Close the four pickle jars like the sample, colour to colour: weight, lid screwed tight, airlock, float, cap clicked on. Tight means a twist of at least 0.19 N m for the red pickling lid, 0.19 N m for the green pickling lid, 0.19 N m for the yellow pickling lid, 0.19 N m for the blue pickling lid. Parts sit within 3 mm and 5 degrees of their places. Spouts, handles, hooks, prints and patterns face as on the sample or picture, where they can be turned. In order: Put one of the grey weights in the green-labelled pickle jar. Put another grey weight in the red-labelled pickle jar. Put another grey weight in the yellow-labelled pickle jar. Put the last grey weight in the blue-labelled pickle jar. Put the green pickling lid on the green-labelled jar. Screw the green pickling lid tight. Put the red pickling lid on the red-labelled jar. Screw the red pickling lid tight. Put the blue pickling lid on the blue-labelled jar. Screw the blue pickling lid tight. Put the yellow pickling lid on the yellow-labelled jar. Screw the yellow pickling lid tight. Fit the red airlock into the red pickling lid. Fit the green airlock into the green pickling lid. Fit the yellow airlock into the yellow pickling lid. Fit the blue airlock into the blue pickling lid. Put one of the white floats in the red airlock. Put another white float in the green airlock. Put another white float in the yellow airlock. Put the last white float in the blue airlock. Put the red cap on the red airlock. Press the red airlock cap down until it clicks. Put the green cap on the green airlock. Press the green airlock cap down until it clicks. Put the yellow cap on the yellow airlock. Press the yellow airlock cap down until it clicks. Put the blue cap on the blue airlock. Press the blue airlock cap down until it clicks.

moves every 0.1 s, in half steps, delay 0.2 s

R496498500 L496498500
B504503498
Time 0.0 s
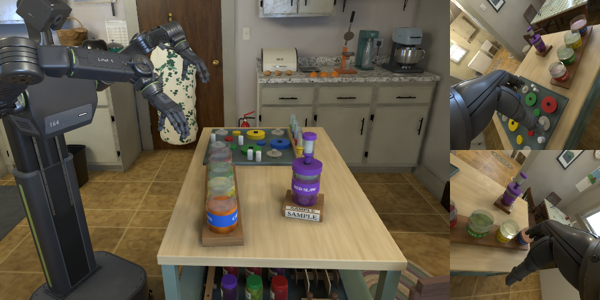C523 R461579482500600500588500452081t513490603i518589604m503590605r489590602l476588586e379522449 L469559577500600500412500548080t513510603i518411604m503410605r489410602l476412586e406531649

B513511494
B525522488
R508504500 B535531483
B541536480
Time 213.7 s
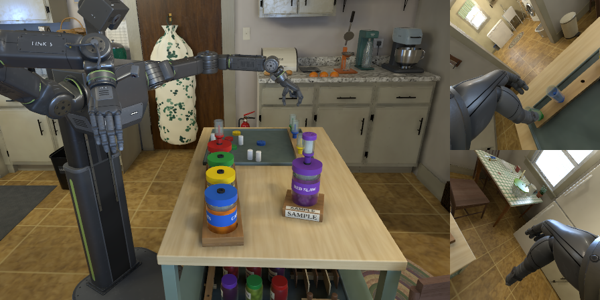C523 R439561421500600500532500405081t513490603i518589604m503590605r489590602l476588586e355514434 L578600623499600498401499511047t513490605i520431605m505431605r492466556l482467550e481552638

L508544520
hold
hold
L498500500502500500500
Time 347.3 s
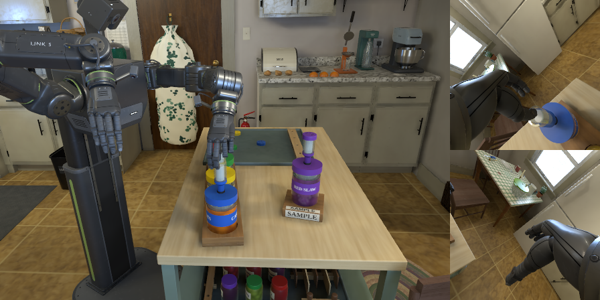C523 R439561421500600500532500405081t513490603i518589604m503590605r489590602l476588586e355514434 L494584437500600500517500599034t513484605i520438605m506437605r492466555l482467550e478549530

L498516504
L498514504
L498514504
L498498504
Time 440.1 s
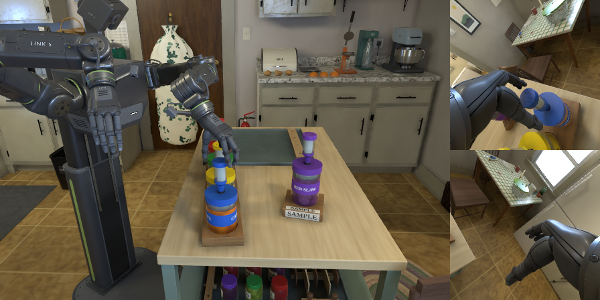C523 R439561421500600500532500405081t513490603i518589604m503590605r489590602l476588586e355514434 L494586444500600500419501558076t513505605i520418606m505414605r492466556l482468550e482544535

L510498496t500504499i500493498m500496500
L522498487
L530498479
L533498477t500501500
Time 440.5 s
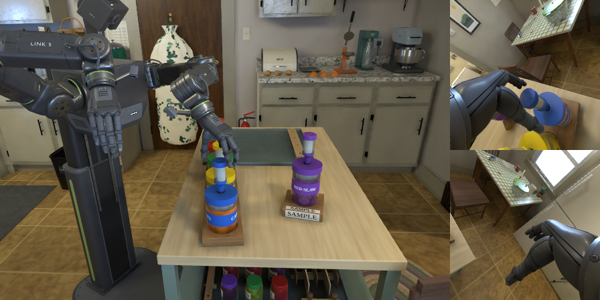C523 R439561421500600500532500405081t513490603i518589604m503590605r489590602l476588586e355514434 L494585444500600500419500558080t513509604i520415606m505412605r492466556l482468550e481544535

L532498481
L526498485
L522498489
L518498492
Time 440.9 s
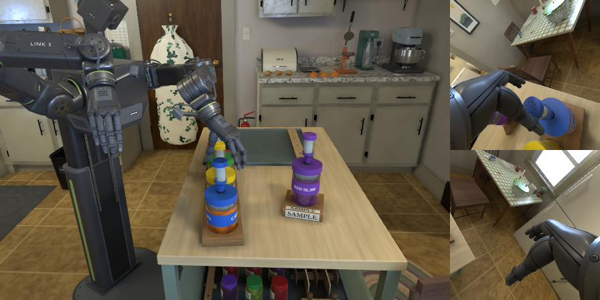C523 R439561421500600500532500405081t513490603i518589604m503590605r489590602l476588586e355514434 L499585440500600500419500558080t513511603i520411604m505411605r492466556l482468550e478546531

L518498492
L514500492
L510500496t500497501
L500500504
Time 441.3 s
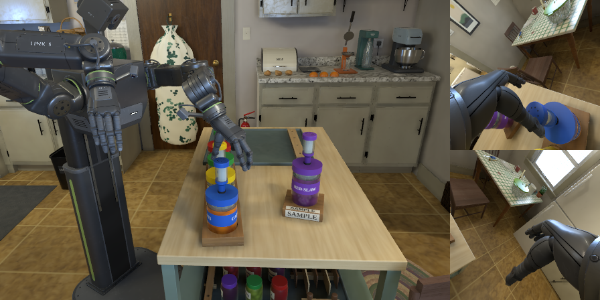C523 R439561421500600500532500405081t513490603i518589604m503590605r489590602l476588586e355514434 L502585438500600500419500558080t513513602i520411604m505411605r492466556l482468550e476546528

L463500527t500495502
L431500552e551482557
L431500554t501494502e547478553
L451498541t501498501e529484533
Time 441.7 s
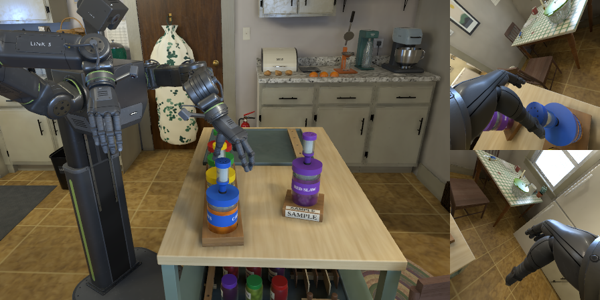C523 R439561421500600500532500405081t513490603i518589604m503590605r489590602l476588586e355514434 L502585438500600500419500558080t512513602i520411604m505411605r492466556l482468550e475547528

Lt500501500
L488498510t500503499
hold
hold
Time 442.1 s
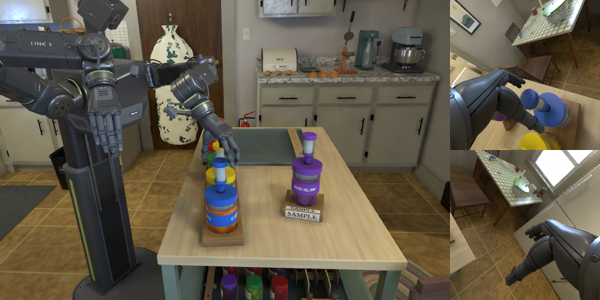C523 R439561421500600500532500405081t513490603i518589604m503590605r489590602l476588586e355514434 L494585444501600499419501558080t513509604i520411604m505411605r492466556l482468550e481544535

L500480506
L500462510e496474506
L499444536500504500500e509442532
L500436568500508500500e522414564
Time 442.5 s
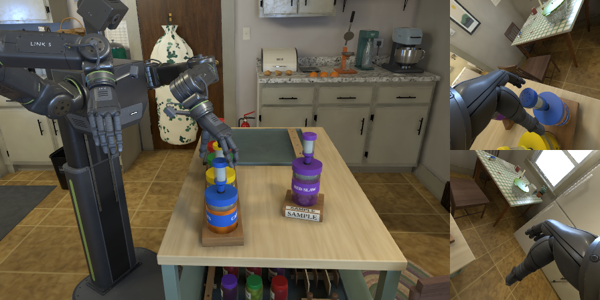C523 R439561421500600500532500405081t513490603i518589604m503590605r489590602l476588586e355514434 L494585444500600500419500558080t513511603i520411604m505411605r492466556l482468550e482544535

L499444606500516500500e541408605
L501458632500520500500e547416631
L500474648500522502500e545432645
L500486656502522502500e544454651
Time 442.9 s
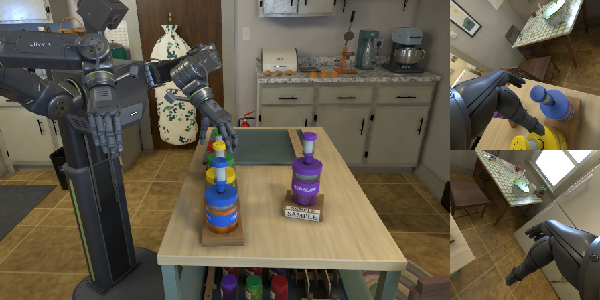C523 R439561420500600501532500405081t513490603i518589604m503590605r489590602l476588586e355514434 L494577451501600499421501561080t513511603i520411604m505411605r492466556l482468550e484533543

L498492656502520502500e538474653
L498496656502518502500e532492655
L498498656502518502500e524504657
L498498656502518502500
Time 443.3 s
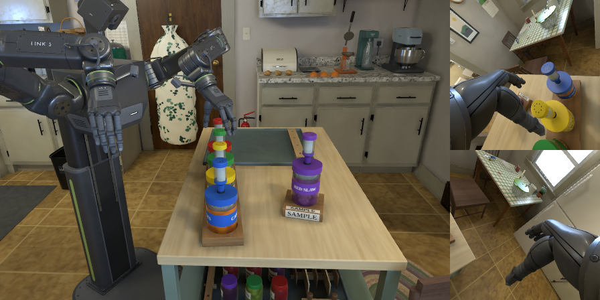C523 R439561421500600500532500405081t513490603i518589604m503590605r489590602l476588586e355514434 L494573473501600499428501570080t513511603i520411604m505411605r492466556l482468550e492524565

L498500658502520502500
L498502656502520502500
L498508656502522500500
L498518650502522500500
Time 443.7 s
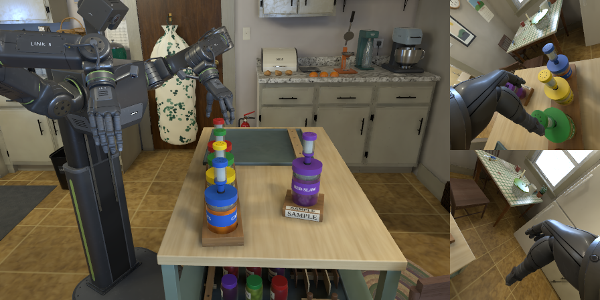C523 R439561421500600501532500405081t513490603i518589604m503590605r489590602l476588586e355514434 L495573496500600499435501576080t513511603i520411604m505411605r492466556l482468550e495525589

L497536634502520500500
L497554612502516500500
L498562576502512502500
L499560542
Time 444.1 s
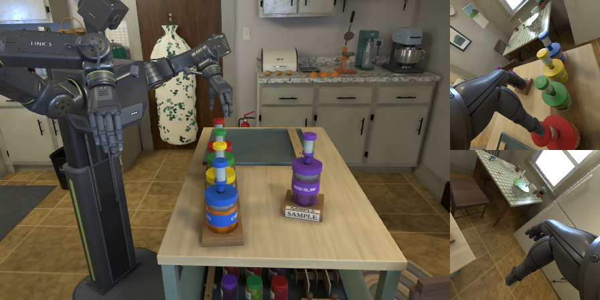C523 R439561421500600500532500405081t513490603i518589604m503590605r489590602l476588586e355514434 L495575519501600499444501583080t513511603i520411604m505411605r492466556l482468550e492534614

L498542518
hold
hold
hold
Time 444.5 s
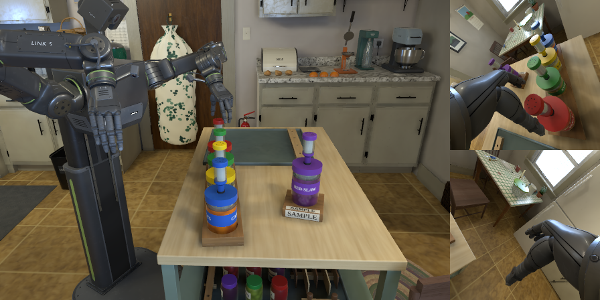C523 R439561421500600500532500405081t513490603i518589604m503590605r489590602l476588586e355514434 L495584528500600499448500586080t513511603i520411604m505411605r492466556l482468550e490541624

hold
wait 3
L498500500
L498500498
hold
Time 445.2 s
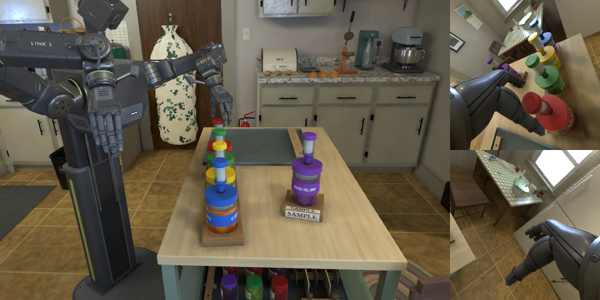C523 R439561421500600500532500405081t513490603i518589604m503590605r489590602l476588586e355514434 L495585528500600500448500586080t513511603i520411604m505411605r492466556l482468550e490542624

hold
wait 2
L502498494
L506498488
L510498482
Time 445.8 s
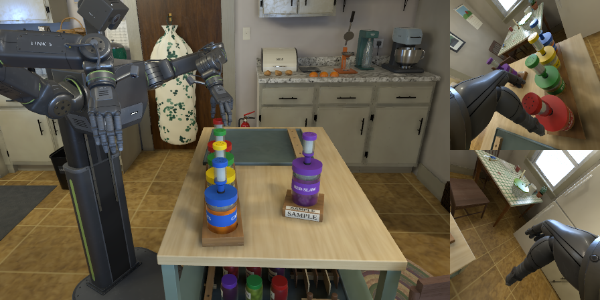C523 R439561421500600500532500405081t513490603i518589604m503590605r489590602l476588586e355514434 L495586528500600500448500586080t513511603i520411604m505411605r492466556l482468550e490542624

L510498480
L510498480
L510498480
L510498482
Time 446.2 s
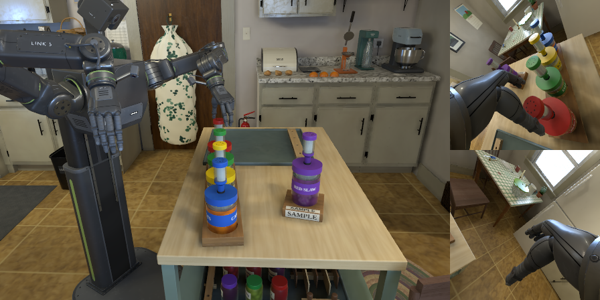C523 R439561421500600500532500405081t513490603i518589604m503590605r489590602l476588586e355514434 L496585525499600500448500586080t513511603i520411604m505411605r492466556l482468550e491541621

L510498482
L510498484
L510500484t500497501
hold
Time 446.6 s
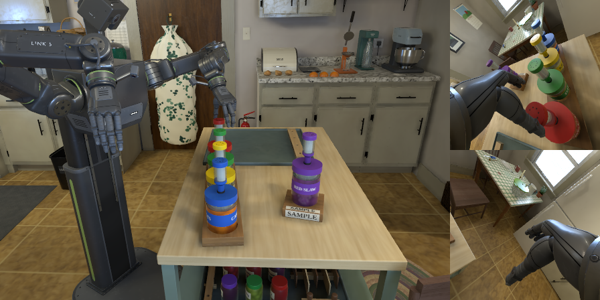C523 R439561421500600500532500405081t513490603i518589604m503590605r489590602l476588586e355514434 L498585522499600500448500586080t513513602i520411604m505411605r492466556l482468550e492540618

L498500500t500496501
L475500539t500495502
L454500575
L454500575
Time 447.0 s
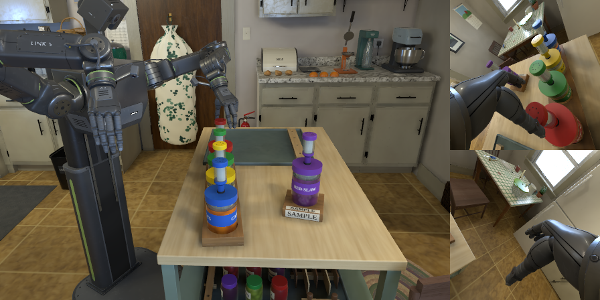C523 R439561421500600500532500405081t513490603i518589604m503590605r489590602l476588586e355514434 L499585520499600500448500586080t513513602i520411604m505411605r492466556l482468550e493540616

hold
L483500524t500501500
Lt500502499
hold
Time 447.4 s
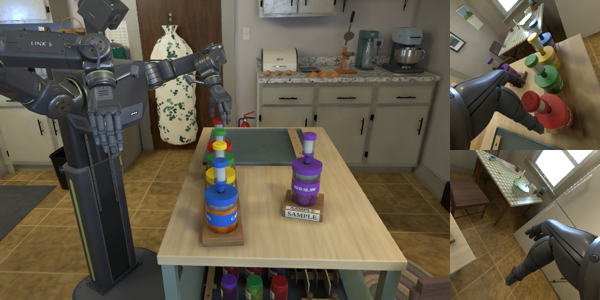C523 R439561421500600500532500405081t513490603i518589604m503590605r489590602l476588586e355514434 L493585530500600499448500586080t513508604i520411604m505411605r492466556l482468550e489543626

hold
hold
hold
L498498504
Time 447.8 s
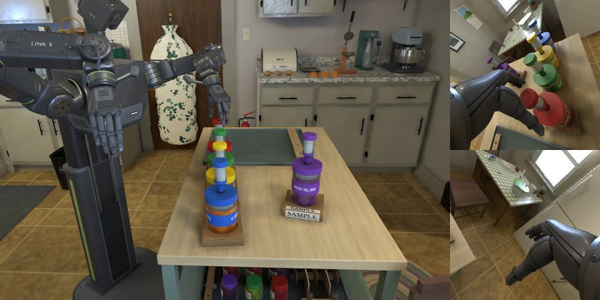C523 R439561421500600500532500405081t513490603i518589604m503590605r489590602l476588586e355514434 L493586530500600500448500586080t513511603i520411604m505411605r492466556l482468550e488543626

L498498504
hold
hold
hold
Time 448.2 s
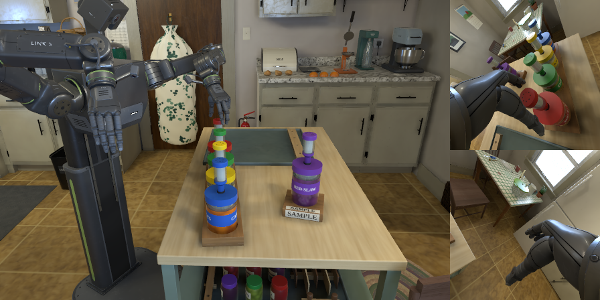C523 R439561421500600500532500405081t513490603i518589604m503590605r489590602l476588586e355514434 L493585531500600500448500586080t513510603i520411604m505411605r492466556l482468550e488543627

L496484502
L498468502e496480498
L498442502
L494420504
L480404514
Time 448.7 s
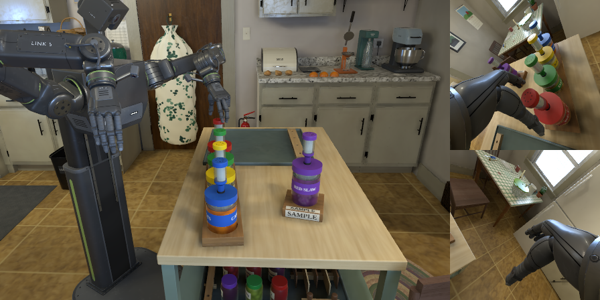C523 R439561421500600500532500405081t513490603i518589604m503590605r489590602l476588586e355514434 L493583531500600500448500586080t513510603i520411604m505411605r492466556l482468550e488543627

L465400527
L449412539
L439432547
L443452545
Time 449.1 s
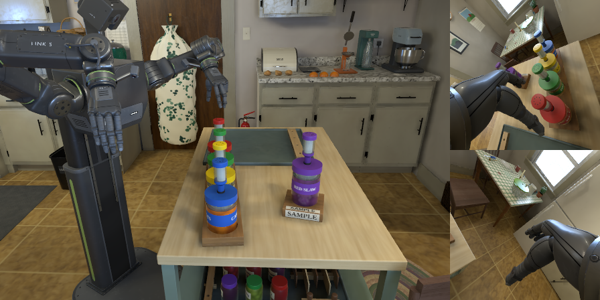C523 R439561421500600500532500405081t513490603i518589604m503590605r489590602l476588586e355514434 L490569533500600500448500586080t513510603i520411604m505411605r492466556l482468550e486538628

L453468537
L471482523
hold
L492496504
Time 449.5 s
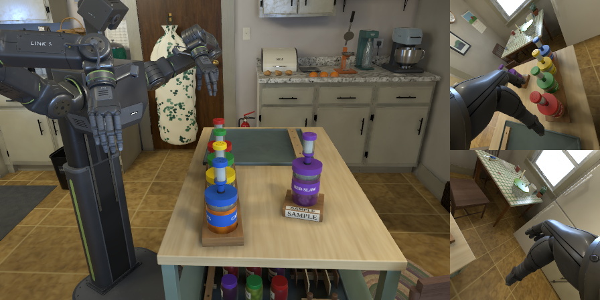C523 R439561421500600500532500405081t513490603i518589604m503590605r489590602l476588586e355514434 L482562540500600500448500586080t513510603i520411604m505411605r492466556l482468550e483537632

hold
hold
hold
hold
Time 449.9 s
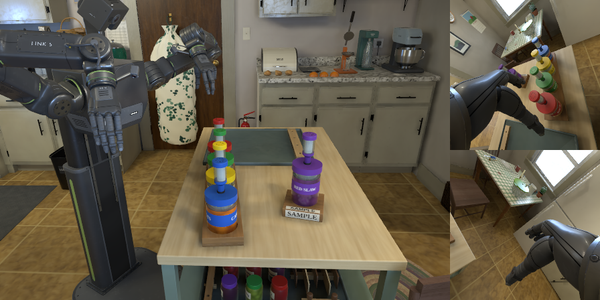C523 R439561421500600500532500405081t513490603i518589604m503590605r489590602l476588586e355514434 L481561540500600500448500586080t513510603i520411604m505411605r492466556l482468550e482537633

hold
hold
L500498500
hold
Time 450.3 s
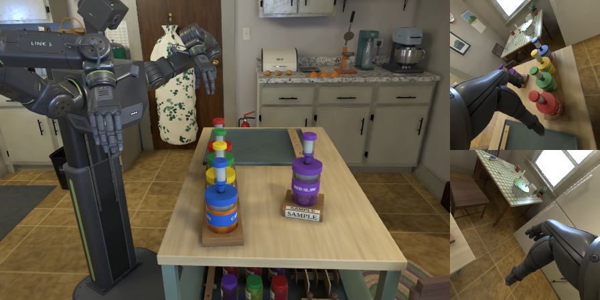C523 R439561421500600500532500405081t513490603i518589604m503590605r489590602l476588586e355514434 L481561540500600500448500586080t513510603i520411604m505411605r492466556l482468550e482537633

L498498500
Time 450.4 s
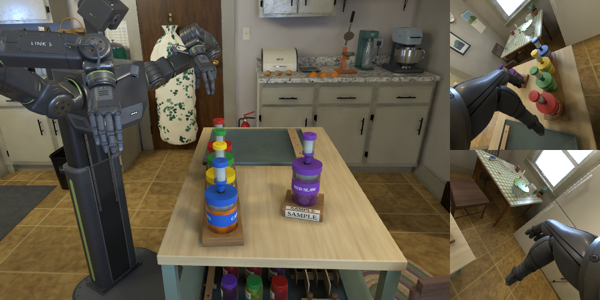C523 R439561421500600500532500405081t513490603i518589604m503590605r489590602l476588586e355514434 L481561540500600500448500586080t513510603i520411604m505411605r492466556l482468550e482537633

hold
hold
hold
hold
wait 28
done
